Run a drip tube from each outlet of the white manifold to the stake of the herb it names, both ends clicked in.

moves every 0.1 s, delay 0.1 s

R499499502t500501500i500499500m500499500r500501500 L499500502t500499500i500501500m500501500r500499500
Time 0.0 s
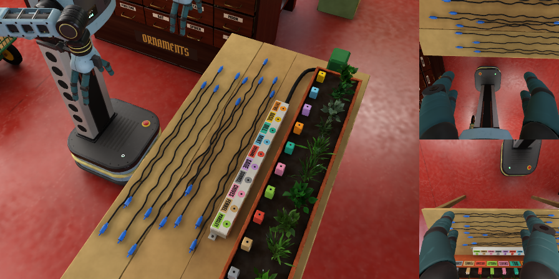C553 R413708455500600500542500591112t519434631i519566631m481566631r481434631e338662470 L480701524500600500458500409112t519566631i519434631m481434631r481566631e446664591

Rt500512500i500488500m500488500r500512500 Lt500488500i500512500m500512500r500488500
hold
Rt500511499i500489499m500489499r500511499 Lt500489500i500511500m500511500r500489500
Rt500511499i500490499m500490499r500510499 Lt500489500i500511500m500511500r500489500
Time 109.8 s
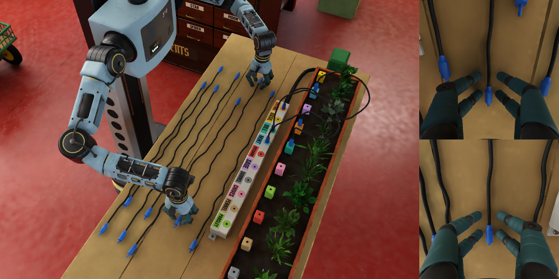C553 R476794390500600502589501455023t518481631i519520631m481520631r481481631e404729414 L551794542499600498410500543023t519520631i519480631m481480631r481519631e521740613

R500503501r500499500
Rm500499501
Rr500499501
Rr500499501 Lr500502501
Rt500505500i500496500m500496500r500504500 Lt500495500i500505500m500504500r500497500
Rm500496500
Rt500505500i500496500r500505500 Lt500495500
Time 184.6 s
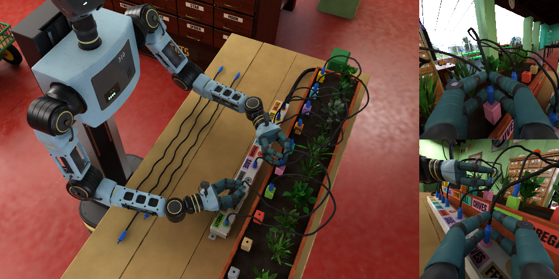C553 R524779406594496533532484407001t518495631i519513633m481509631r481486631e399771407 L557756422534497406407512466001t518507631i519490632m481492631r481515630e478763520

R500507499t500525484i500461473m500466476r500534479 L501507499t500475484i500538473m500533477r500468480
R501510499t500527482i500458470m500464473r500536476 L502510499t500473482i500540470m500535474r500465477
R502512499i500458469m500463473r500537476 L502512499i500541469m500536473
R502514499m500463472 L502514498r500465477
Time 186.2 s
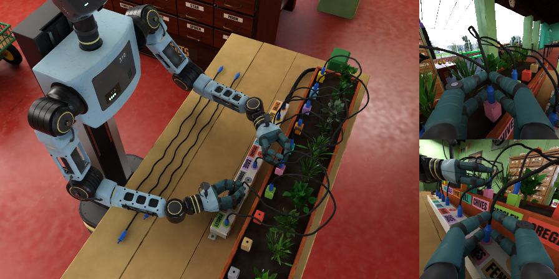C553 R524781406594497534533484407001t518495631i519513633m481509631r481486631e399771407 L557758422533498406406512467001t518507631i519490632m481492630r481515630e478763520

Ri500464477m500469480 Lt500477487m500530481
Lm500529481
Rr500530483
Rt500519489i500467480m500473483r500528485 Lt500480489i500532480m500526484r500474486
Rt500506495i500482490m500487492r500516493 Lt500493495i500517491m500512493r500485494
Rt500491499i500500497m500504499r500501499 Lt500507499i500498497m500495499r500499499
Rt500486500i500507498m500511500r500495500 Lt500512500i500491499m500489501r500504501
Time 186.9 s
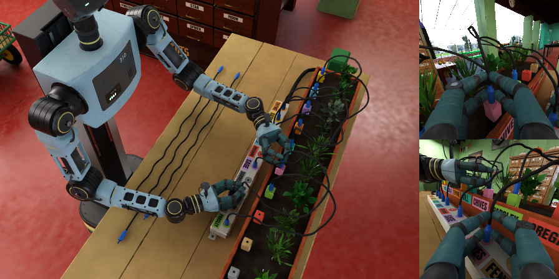C553 R524781406594497534533484407002t518495631i519512633m481509631r481485631e399771407 L557758423533498406407512467001t518507631i519490632m481492631r481515630e477763520

Rt500485501i500509499m500512501r500495500 Lt500513501i500489500m500488501r500504501
Rt500491501i500509500m500509501 Li500491500r500504500
Rt500498500i500503500m500503500 Lt500503500i500496500m500496500r500503500
Rr500500501 Li500499500r500501500
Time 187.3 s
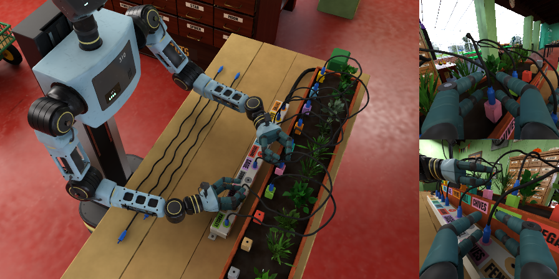C553 R524780406594497533532484407023t518480631i519519631m481519631r481480631e399771407 L557757423534497406407512466023t518520631i519481631m481481631r481519631e478763520

Rr500501500 Lt500499500m500501500
Li500501500r500499500
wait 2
R498499500 L498499502
R495499499501500501500 L497499504501501500500
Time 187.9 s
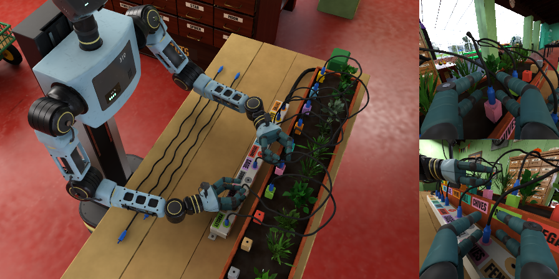C553 R524780406594497533532484407023t518480631i519520631m481520631r481481631e399771407 L557757423534497406407512466023t518520631i519480631m481481631r481520631e477763520

R490498497502499503500 L495498512504501499500e505499518
R483497495503498505500 L492496523507502499500e506498531
R479495493504496507500 L488494536510503498500
R477493493505496509500 L483493547513504498500
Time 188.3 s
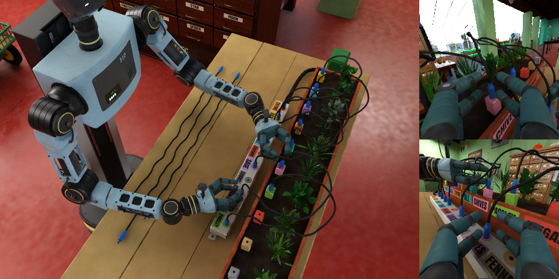C553 R520780404594500535534488407023t518480631i519520631m481520631r481481631e396771405 L556757428532502405406515468023t518520631i519480631m481481631r481520631e478763526

R479492493506495510500e481489468 L480492555515504498500
R481492494506495510500 L478491560516504498500
R482492494506495511500 L478491562516505498500
R483492495506495511500 L478491563516505498500
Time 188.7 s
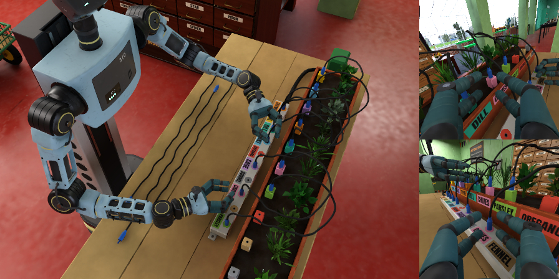C553 R513777402591509540540498408023t518480631i519520631m481520631r481481631e388768395 L549754446529518406406522475023t518520631i519480631m481481631r481520631e478760546

R483492495507494511500 L480492561516505499500
R484491497507494512500 L483494557517505498500
R484490499508494513500 L488498551519506498500
R485490501508494514500 L493501545521506498500
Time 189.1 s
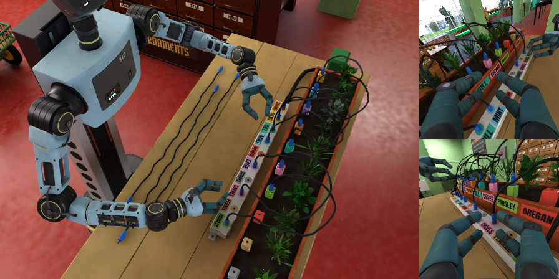C553 R508775401587518547545512412023t518480631i519520631m481520631r481481631e384763385 L542753467525536410405527485023t518520631i519481631m481481631r481520631e474751566

R486490503509493514500 L497504540522507498500
R486489505509493515500 L500506538523506498500
R486489506509492515500 L501507537523506497500
R486489506508492515500 L502507537523506497500
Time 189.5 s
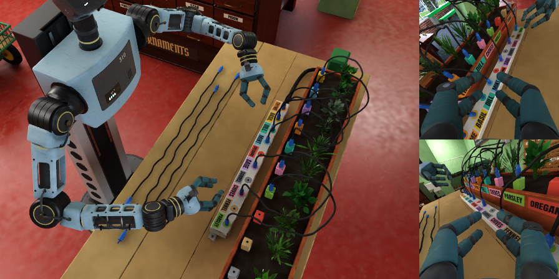C553 R503771402579527556548529417023t518480631i519520631m481520631r481481631e383757378 L541755481520557420405532499023t518520631i519481631m481481631r481520631e475740575

R486490506506492515500 L502507537522506498500
R486491506502492514500 L502507537520505499500
R486493506496491512500 L502506538517504500500
R485496507490490510500 L501506538515504501500
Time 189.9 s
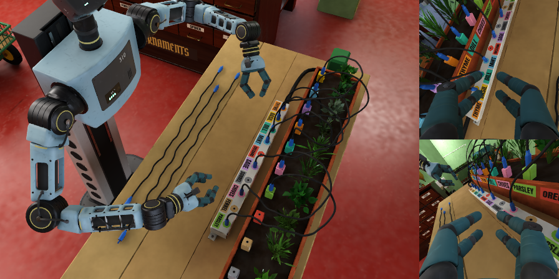C553 R498769404567537564550542424023t518480631i519520631m481520631r481481631e384752372 L542758494516575436406532514023t518520631i519481631m481481631r481520631e477731580

R485497506485489509500 L501506539513503502500
R485498507482488508500 L501506539512503502500
R485498507481488508500 L501506539512503502500
R485499507481488508500 L502506539512503502500
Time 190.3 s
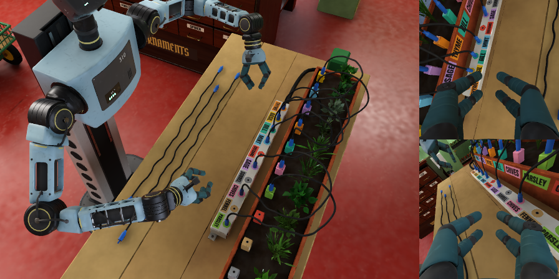C553 R493768406554554564555534424023t518480631i519520631m481520631r481481631e386747367 L543760508512584447406527522023t518520631i519481631m481481631r481519631e476725583

R485499507482488508500 L502506539512503502500
R485499507481488508500 L501506539511502502500
R485498507481488508500 L501506539511502501500
R485498508481488508500 L501506539512502502500
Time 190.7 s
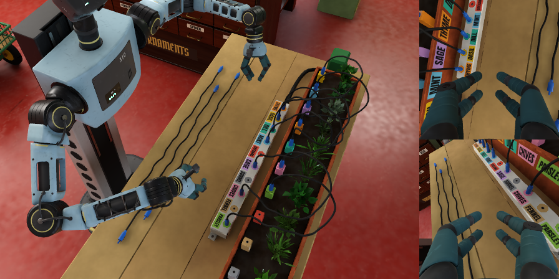C553 R488768409540572556563522426023t518480631i519520631m481520631r481481631e391742363 L543763521509591459407522528023t518520631i519481631m481481631r481520631e475722585

R485498508481488508500 L501506539512503502500
R485499508481488508500 L501506539512503502500
R485499507481488507500 L501506539511502502500
R485499508482488507500 L501506539512502502500
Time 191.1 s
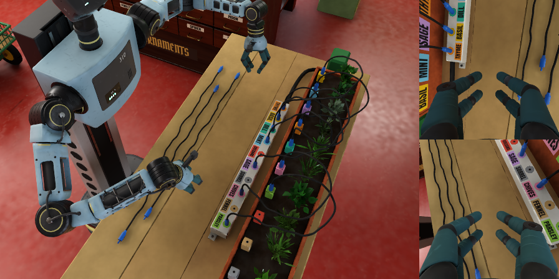C553 R482768411526587542572512432023t518480631i519520631m481520631r481481631e398740362 L544765535505595471407515534023t518520631i519481631m481481631r481519631e473721586

R485500508482488508500 L501507539512502502500
R485501509482488508500 L502508539512503501500
R484505508482489508500 L501511540511503502500
R484510508482489507500 L501515542511502502500
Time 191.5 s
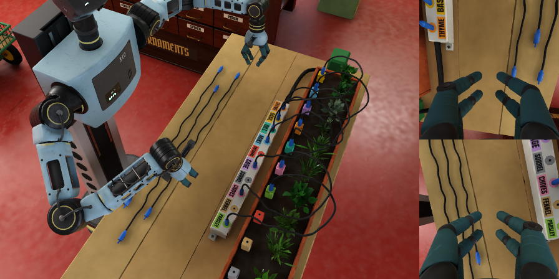C553 R477769414513596525580505441023t518480631i519520631m481520631r481481631e406738363 L545768549502599483408508538023t518520631i519481631m481481631r481519631e473721586

R484515508483490507500 L501518542510502501500
R484519508485490506500e516500505 L501520540509502501500
R486517507489492505500e512497502 L501518533508501501500e499497501
R490513505492495503500e509494500 L500514523506501501500e500495501
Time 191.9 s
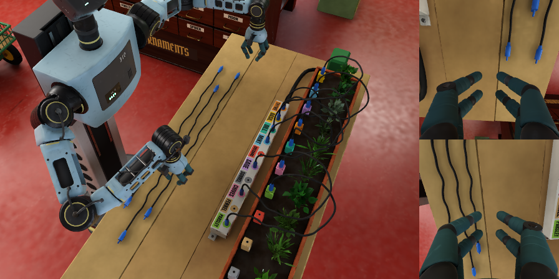C553 R472774416504600507587500451023t518480631i519520631m481520631r481481631e412739365 L545774563500600494409502541023t518520631i519481631m481481631r481519631e471721587

R494508502496497502500e505495499 L500507513
R496504500498499501500 L499503506
hold
hold
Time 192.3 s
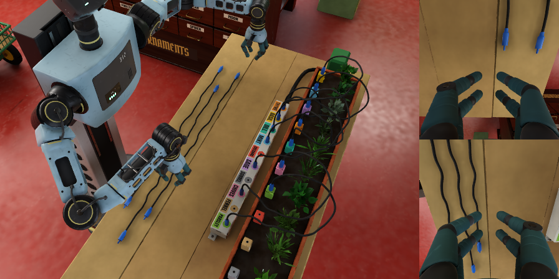C553 R470777417501600501589499454023t518480631i519520631m481520631r481481631e414737365 L546777568499600498409500542023t518520631i519481631m481481631r481519631e472720587

R499499500
hold
hold
hold
L498498499
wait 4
B497491500
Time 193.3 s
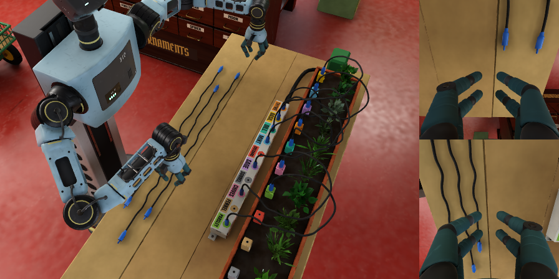C553 R470777417501600501589500454023t518480631i519520631m481520631r481481631e414737365 L546777568499600498409500542023t518520631i519481631m481481631r481519631e471720587

B492477501
B487462501
B484454501
L495496497 B484453501
